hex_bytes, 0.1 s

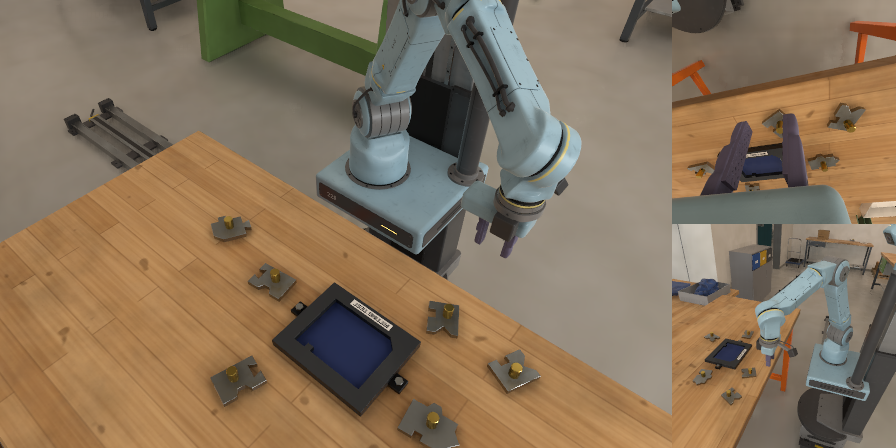R 255 594 522, 0 100 0, 76 0 -65, 34. Base. Camera 714, -1 72 70, 100 1 0

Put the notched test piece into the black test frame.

7007E589480180E7F8872800800800
